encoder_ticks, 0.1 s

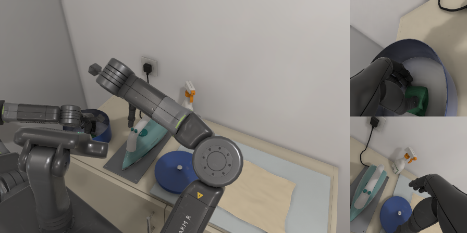R joints 142 5 -83 88 -86 97 -96, 430 82 297, 0 0 -100, 100 0 0, 96, tips 15 -12 123, 21 106 124, 4 106 125, -13 107 122, -28 104 102. L joints -18 101 22 131 56 -76 89, 426 397 8, -1 -1 -100, -81 -58 2, 32, tips 15 -23 124, 21 -71 125, 4 -70 125, -12 -71 122, -27 -73 109. Torso joints 173. Camera -12 -327 836, 62 41 -68, 58 -81 4
3659,2103,1100,3048,1072,3154,951,96,15,-12,123,21,106,124,4,106,125,-13,107,122,-28,104,102,1846,3194,2299,3534,2689,1187,3059,32,15,-23,124,21,-71,125,4,-70,125,-12,-71,122,-27,-73,109,173

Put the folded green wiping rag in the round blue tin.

3659,2104,1100,3049,1072,3154,952,96,15,-12,123,21,106,124,4,106,125,-13,107,122,-28,104,102,1859,3192,2304,3537,2701,1176,3051,32,15,-23,124,21,-71,126,4,-70,125,-12,-71,122,-28,-73,109,173
